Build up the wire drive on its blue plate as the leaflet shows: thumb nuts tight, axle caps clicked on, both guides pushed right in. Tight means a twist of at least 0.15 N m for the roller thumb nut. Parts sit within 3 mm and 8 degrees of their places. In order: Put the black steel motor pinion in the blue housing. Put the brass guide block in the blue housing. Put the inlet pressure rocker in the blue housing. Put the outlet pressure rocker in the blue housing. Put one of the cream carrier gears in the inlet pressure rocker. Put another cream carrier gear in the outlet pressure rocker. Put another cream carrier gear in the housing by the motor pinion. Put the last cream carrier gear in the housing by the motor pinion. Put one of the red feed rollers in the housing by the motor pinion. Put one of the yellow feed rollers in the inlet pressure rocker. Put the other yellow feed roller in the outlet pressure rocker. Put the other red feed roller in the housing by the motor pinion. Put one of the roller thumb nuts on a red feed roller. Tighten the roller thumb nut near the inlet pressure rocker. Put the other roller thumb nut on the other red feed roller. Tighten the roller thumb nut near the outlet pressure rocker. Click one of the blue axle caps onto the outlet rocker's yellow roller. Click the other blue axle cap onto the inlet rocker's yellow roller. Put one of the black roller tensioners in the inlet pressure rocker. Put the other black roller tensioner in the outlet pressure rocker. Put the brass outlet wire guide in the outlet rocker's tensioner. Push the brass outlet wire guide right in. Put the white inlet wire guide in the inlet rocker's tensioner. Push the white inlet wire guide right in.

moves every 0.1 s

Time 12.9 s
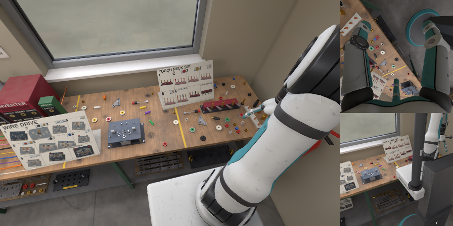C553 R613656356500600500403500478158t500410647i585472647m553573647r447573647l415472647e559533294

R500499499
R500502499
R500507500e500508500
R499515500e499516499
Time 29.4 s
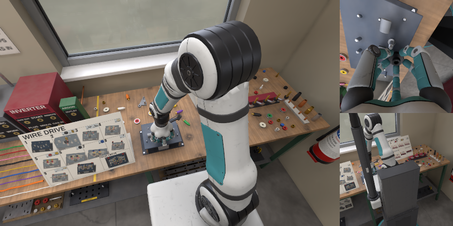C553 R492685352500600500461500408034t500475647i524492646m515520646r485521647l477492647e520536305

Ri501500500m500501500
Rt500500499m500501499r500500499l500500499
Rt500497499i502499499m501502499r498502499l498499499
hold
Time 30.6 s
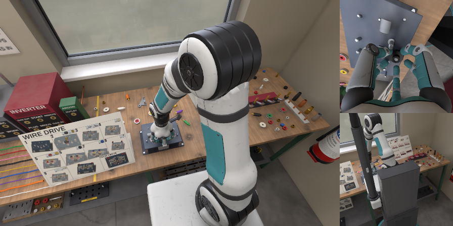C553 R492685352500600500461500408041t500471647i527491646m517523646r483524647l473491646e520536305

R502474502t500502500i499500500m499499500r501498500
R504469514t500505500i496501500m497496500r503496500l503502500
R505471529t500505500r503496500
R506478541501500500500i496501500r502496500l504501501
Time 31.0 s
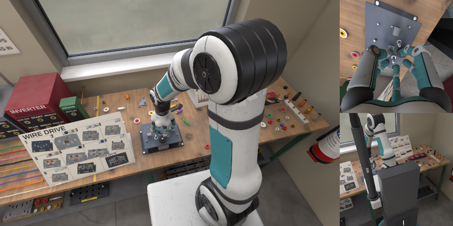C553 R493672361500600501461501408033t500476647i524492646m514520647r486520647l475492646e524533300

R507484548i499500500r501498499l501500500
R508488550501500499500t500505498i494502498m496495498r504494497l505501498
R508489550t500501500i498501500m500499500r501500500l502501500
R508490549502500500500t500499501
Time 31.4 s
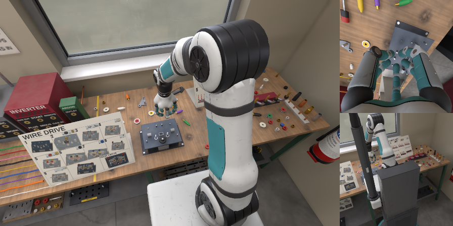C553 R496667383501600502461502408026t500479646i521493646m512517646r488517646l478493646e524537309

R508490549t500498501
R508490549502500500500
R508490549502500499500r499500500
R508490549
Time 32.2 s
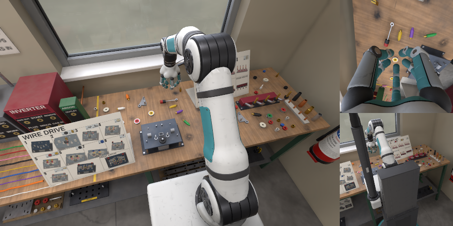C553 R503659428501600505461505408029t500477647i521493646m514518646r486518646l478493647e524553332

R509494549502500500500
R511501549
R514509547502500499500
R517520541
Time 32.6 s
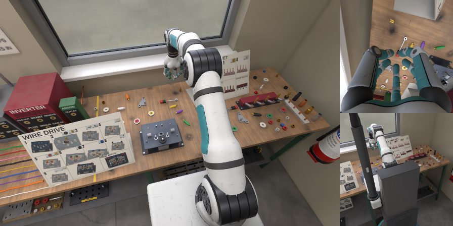C553 R508661449502600506461507408029t500477647i521493646m514518646r486518646l478493647e525571346

R518528535502500500500
R519536527503500500500
R519542519
R518544512
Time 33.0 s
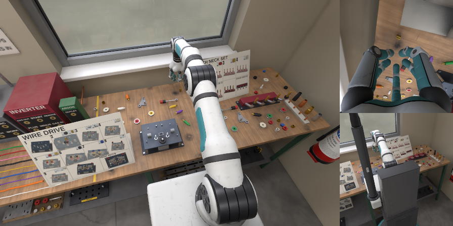C553 R516678460503600508461508408029t500477647i521493646m514518646r486518646l478493647e527591355

R517543508502500500500
R514535506
R510525503
R506513501
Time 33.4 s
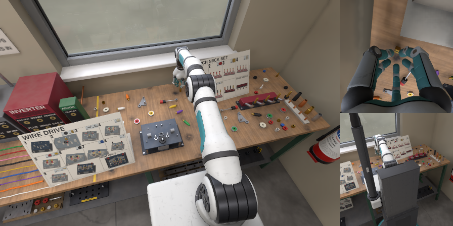C553 R521692462503600509461509408029t500477647i521493646m514518646r486518646l478493647e530603358

hold
hold
hold
hold
hold
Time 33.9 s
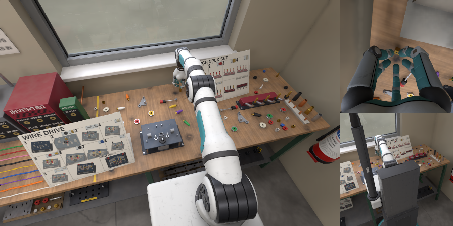C553 R521693463503600510461510408029t500477647i521493646m514518646r486518646l478493647e530604358

R501506499501492499500
R501513499500485498500
R501516499500482498500
R501516499500483498500
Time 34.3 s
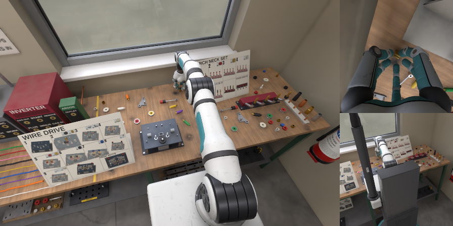C553 R521699463503599510482511402029t500477647i521493646m514518646r486518646l478493647e530607359

R501515499500487498500
R501515498500492499500
R501509498500496500500
hold
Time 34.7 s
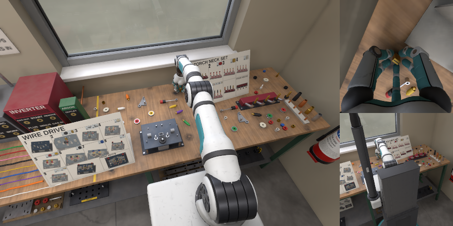C553 R521704463503599510493510401029t500477647i521493646m514518646r486518646l478493647e530612359

hold
Rt500502500i499500500m499499500r501499500l502500500
Rt500505500i496501500m497497500r503496500l505501500
Rt500505500
Rt500505500i496501500m497496500r503496500l505502500
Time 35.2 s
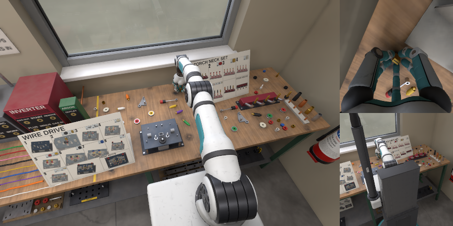C553 R521704463503599510493510401023t500481647i519494646m512516646r488516647l482494647e530612359

Rt500505500i495501500m497496500r503496500l505502500
Rt500505500i496501500m497496500r503496500l505502500
Rt500501500i495502500m500500499r501500500l506502500
Rt500500499i495502500m500500499l501500499
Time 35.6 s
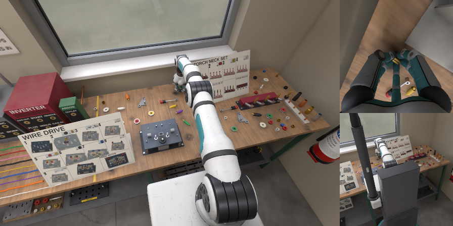C553 R521704463503599510493510401017t500485648i514495647m510514647r490513648l486496648e530611359

Ri495502500
Rt500503499i498501499m499498499r502498499l504501498
Rt500506497i495502496m496494497r505493496l509503496
Rt500507497i493502495m495493496r506492495l511503495
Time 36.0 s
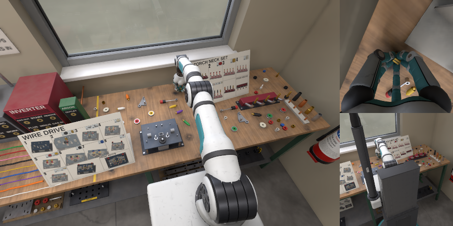C553 R521704463503599510493510401016t500485647i513496647m510515647r491513647l487496647e530612359

Ri492502495m495493496r505493496
Rr504496497l508501496
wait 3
Ri491502495m494492495l509501496
hold
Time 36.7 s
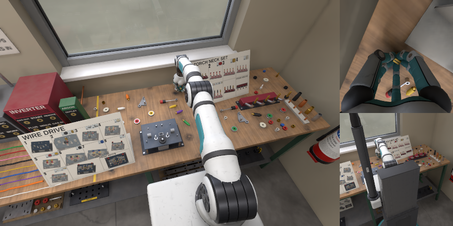C553 R521704463503599510493510401014t500486647i512496646m510514646r491511646l488497647e530612359

Rt500506497r505496497
hold
Rl510501495
Ri490502494
Rm493492495r506496497
R501498498t500507497m493491495
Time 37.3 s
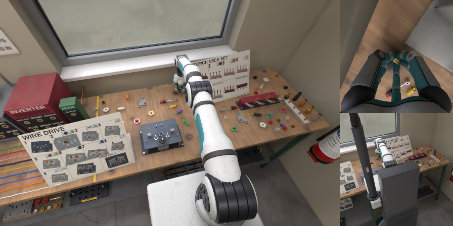C553 R521704463503599510493510401014t500486647i512496646m510514646r492511646l488497647e530612359

hold
Rm493491494l511500494
Rt500507496i489503494r506495496
hold
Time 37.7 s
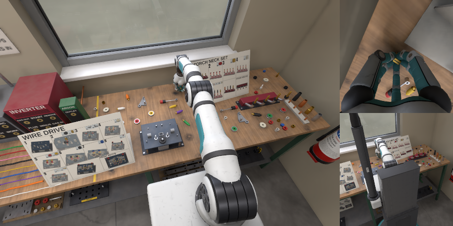C553 R521704463503599510493510401014t500486647i512496646m510514646r492511646l488497647e530611359

R500491498i488503493m493490494r507495496
R500479498
R499468494
R497461485
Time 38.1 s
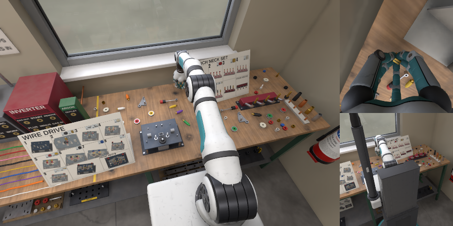C553 R521694461503599511493511401014t500486647i512496646m510514646r492511646l488497647e530603358

R493465474
R490477465
R488487459
R486490454
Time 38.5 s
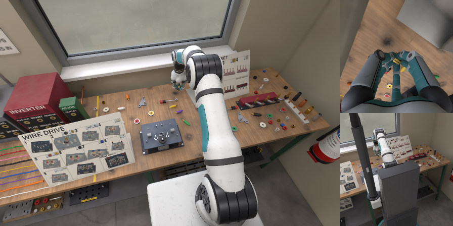C553 R516685445503599511493511401014t500486647i512496646m510514646r492511646l488497647e528578350

R486491450
R485492448
R486493451499502500500
R489495462499511501500
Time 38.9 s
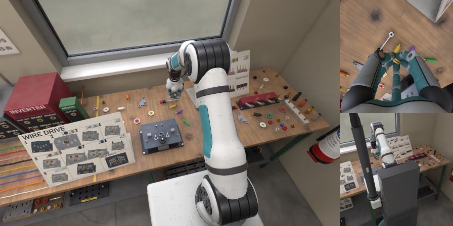C553 R509682424504599511489511401014t500486647i512496646m510514646r492511646l488497647e525560339

R493496475499520503500i487503492m492490493r507496496l511499495
R495497482499527504500
R497497483499532504500
R497497483499534504500
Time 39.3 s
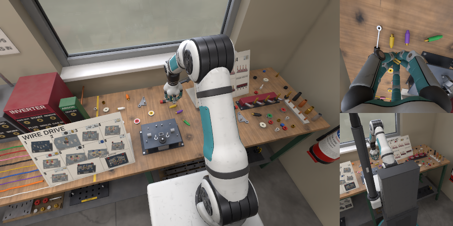C553 R507681417502600509454509412014t500486647i512496646m510514646r492511646l488496647e524555333

R496497483499535503500
R495496484499535503500
R496497483499535504500
R496497483499536504500t501508496i488503493r507497497
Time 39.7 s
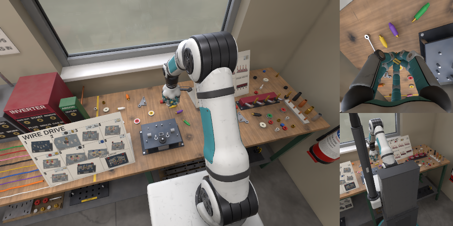C553 R504680409501600507411504454014t500486647i512496646m510513646r492511646l488496647e524552330

R496497483499536503500
R496497483499535502500
R496497483499535502500
R496497483499535503500
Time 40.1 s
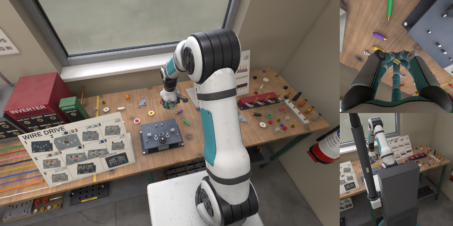C553 R502679401501600505400501507014t500486647i512496646m510514646r492511646l488496647e523548326

R496496483498535503500
R496496483498535502500
R497497484498535502500
R497497483498535502500
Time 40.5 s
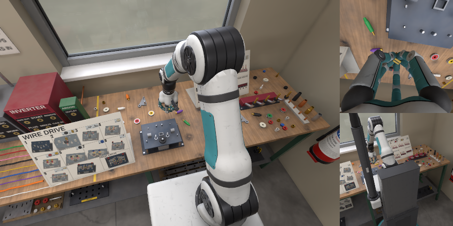C553 R500678394500600503418498557014t500486647i512496646m510514646r492511646l488496647e523546323

R496497483498535502500
R496497483498536502500
R496497483498536501500
R496497483498535501500
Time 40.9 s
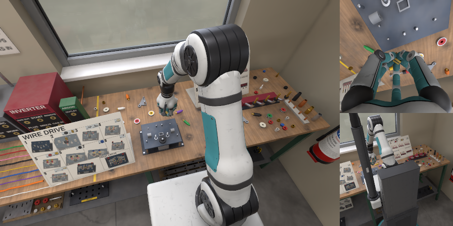C553 R497678388499600501454499589014t500486647i512496646m510514646r492511646l488496647e523543319

R496497483498535501500
R496497483498535501500
R496497483498535501500
R496498484497535500500
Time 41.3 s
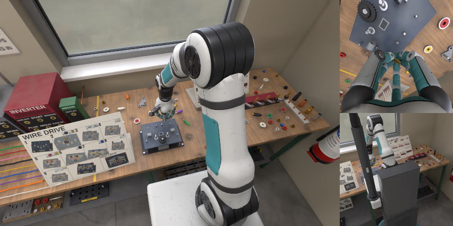C553 R495677381497600499506501600014t500486647i512496646m510514646r492511646l488496647e523541315

R497498483497535500500
R496498483498535500500
R496498483498536500500
R496499483497536500500
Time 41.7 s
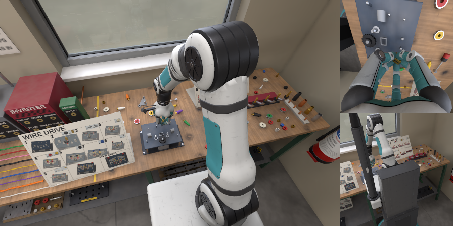C553 R493676373497600497557504582014t500486647i512496646m510514646r492511646l488496647e522539312

R496499483497535500500
R496500483497535499500t501508496r507498497l511498495
R496501483497535499500
R497503484497535499500
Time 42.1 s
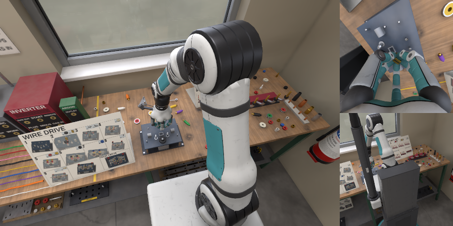C553 R490677365495600495594506534014t500486647i512496646m510514646r492511646l488496647e522537309

R497505485497534499500
R498506489497530499500
R499507493498524499500
R500505496499513500500
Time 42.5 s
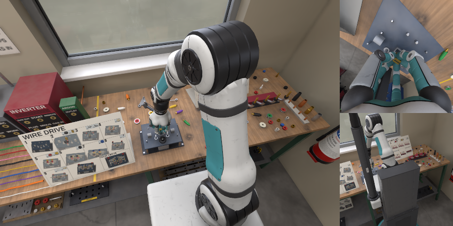C553 R489680361494600493600505493014t500486647i512496646m510514646r492511646l488496647e521538309

R501501498500504500500
hold
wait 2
Rt501508496i487502492r506498497
R501499500
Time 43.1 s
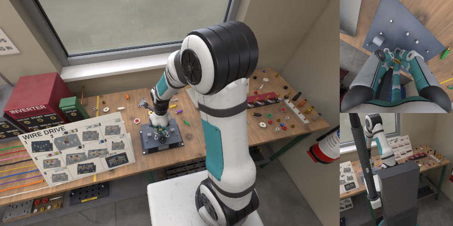C553 R489680361494600493600505492014t500486647i512496646m510513646r492511646l488496647e521538309

R502499501
R502499500
hold
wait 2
R501500500
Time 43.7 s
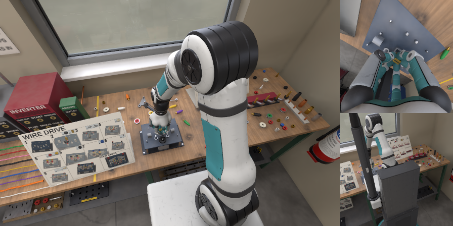C553 R489680361494600493600505492014t500486647i512496646m510513646r492511646l488496647e521538309

R501502500
R501503499501500501500
R502503499
R502503499501499500500
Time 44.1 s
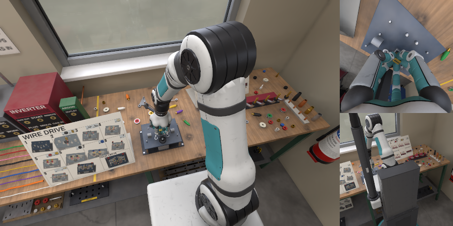C553 R489682362494600494600506492014t500486647i512496646m510513646r492511646l488496647e521538310

R501503499502499500500
R501503499
R502503499
R502504499
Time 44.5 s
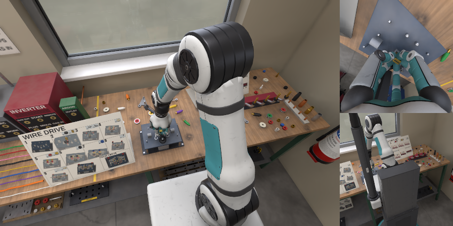C553 R489684362494600496600506493014t500486647i512496646m510513646r492511646l488496647e520539311

R501504499
R501504499
R501504499
hold
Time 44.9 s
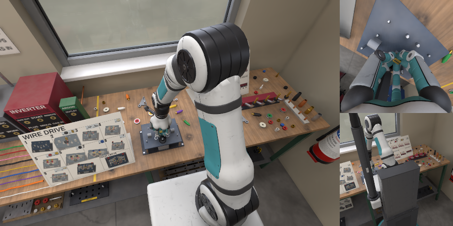C553 R489686361494600496600506493014t500486647i512496646m510513646r492511646l488496647e519540312

R501500499
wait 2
Rt501504498i493502496m496495497r503499499l506499497
Rt500499500i499500500m500499500r500499500l501500500
Ri501500500m500501500r500501500l499500500
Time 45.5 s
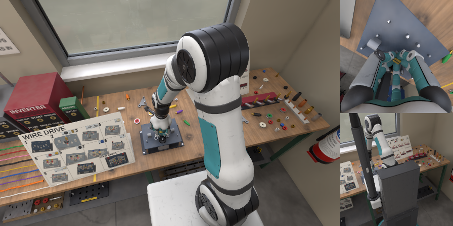C553 R489686361494600496600506493016t500485647i513496647m511514647r491511647l487496648e519540312

Rm500501500r500501500
Rt500500499i500500499m500501499l499499499
Rt500499499i501499499m501501499r499502499
Rt500495500i504498500m503503500r497504500l495498500
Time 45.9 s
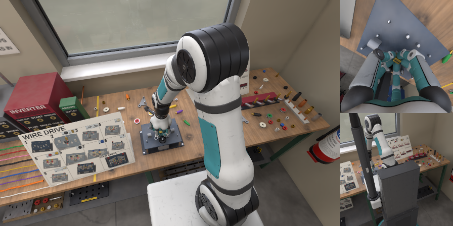C553 R489686361494600496600506493018t500484647i514495646m511516646r491512646l486496647e519540312

Rt500496500i504498500l496498500
Ri503499500m501502500r499502500
R501500500i502500500r500501500l497499500
Rm499499500r500501500
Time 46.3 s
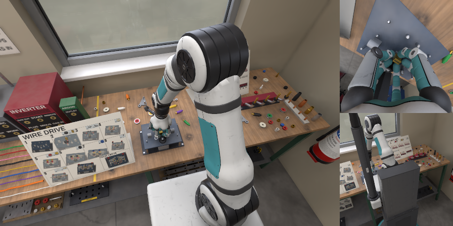C553 R489687362494600496600506493025t500480647i518494646m513518646r489515646l482494647e519540312

hold
Rm499498500
hold
Rm499499500
R501492499
R501479499
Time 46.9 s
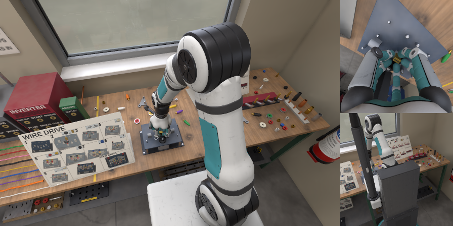C553 R489684361494600496600506493024t500480647i519494646m512516646r489516646l481494647e520539311

R506473500500496501500l501500499
R513475502501488501500t500504498i496502498m497496498r502496498l506502497
R524482506501480500500t500501500i499500500m500499500r500499500l502500500
R534491509502473500500t500501499i498500499m499499499r501499499l501500499
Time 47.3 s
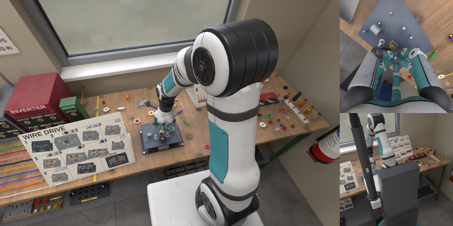C553 R496675364494600496599507516020t500482646i517495646m511514646r489514646l484495646e525535305

R541498511502468501500t500503499i495501498m497496498r503496498l504501498
R544502512502466501500t500507497i491503495m494492495r506492495l509503495
R546504512503465500500i492503496m495493496r505493496l508503496
R545504511503465500500t500497502i505499503m503504503r497504503l495499503
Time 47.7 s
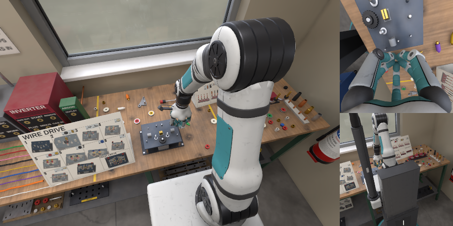C553 R516676369494600497577506563008t500487644i511496643m507509643r493509643l489496643e531535307

R545504511502465500500r496505504l493498504
R545505511502465500500
R545505511503464500500i502499501m501502501
R545505512503464500500
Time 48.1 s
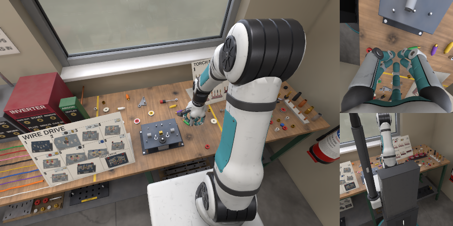C553 R535678374495600497533504594019t500482646i517495646m510514646r490514646l483495646e538537311

R545505512502465499500
R545505511502465499500
R545505511502465500500
R545505512502465500500
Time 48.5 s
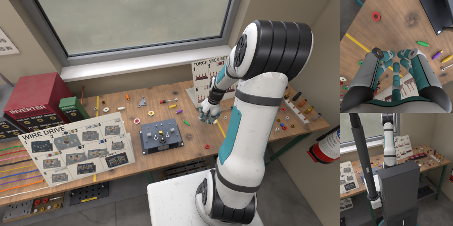C553 R555681379496600498481501598019t500482646i517494646m510515646r490514646l483494646e546540316

R544505512502465499500
R544505511502465499500
R544505511502465499500
R544504511502464499500
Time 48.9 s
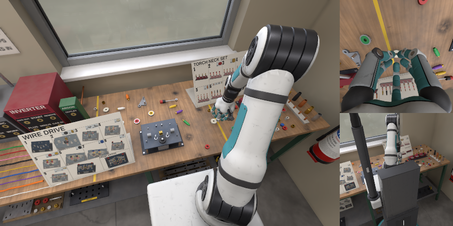C553 R572683384497600498438499579019t500482646i517494646m510515646r490514646l483494646e554544321

R544504511501464499500
R544505511501465499500
R544506512502465499500
R544506512502465499500
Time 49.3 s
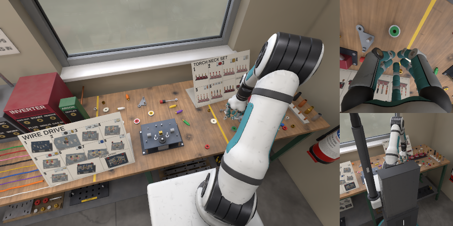C553 R594686390498600499404499529019t500482646i517494646m510515646r490514646l483494646e564550325

R543507511501466499500
R541509510501466499500
R535512508501470499500
R525514506501476499500
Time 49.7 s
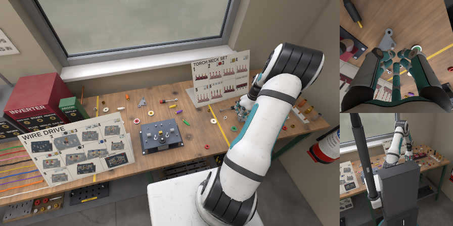C553 R611691395499600499402499481019t500482646i517494646m510515646r490514646l483494646e573559330

R514511503501484499500
R505504501501493499500
hold
hold
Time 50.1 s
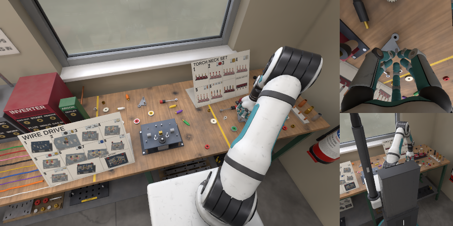C553 R614694395500600500404500471019t500482646i517494646m510515646r490514646l483494646e575562331

hold
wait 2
R498499498
hold
hold
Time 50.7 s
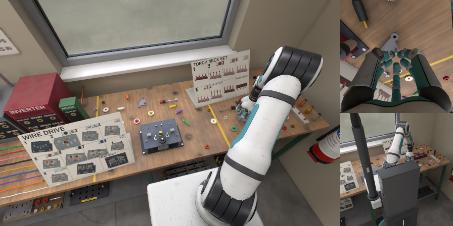C553 R613694395500600500404500471019t500482646i517494646m510515646r490514646l483494646e575562331

R499499499
hold
R499501499
R500509499
R500519500
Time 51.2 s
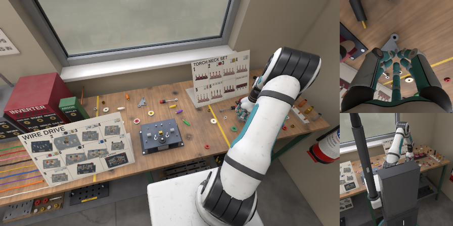C553 R613697395500600500404500472019t500482646i517494646m510515646r490514646l483494646e575563332

R500522500
R500518499
R500509499
R500502499
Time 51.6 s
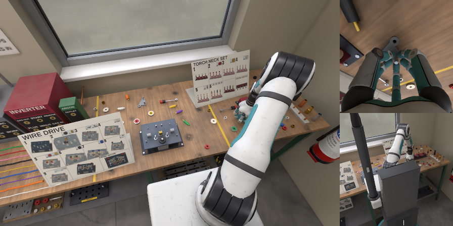C553 R613704395500600500404500472019t500482646i517494646m510515646r490514646l483494646e577567335

hold
Rt500502500i499501500m499499500r501499500l501500500
Rt500505500i496502500m498496500r503496500l504501500
hold
Rt500505500i495501500m497496500r503496500l504502500
